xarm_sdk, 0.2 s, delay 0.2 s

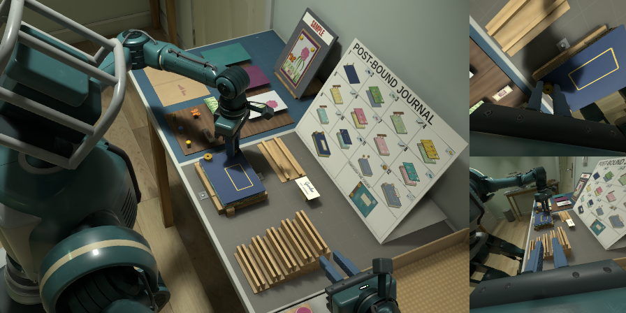R 448 -275 182, 1 95 -30, 100 1 4, 18. L 444 183 60, 0 0 -100, -73 -68 0, 19. Base. Camera 63 -718 1021, 28 65 -71, 92 -39 0
right.set_servo_cartesian([447.8, -274.8, 182.3, 172.5, -72.3, 97.5])
right.set_gripper_position(141)
left.set_servo_cartesian([444.0, 182.6, 60.2, 180.0, 0.0, -47.3])
left.set_gripper_position(150)
base.move(0.0, 0.0, 0.0)

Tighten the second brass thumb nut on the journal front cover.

right.set_servo_cartesian([447.9, -274.6, 182.4, 172.5, -72.2, 97.5])
left.set_servo_cartesian([444.6, 183.8, 60.2, 180.0, 0.1, -29.7])
left.set_gripper_position(266)
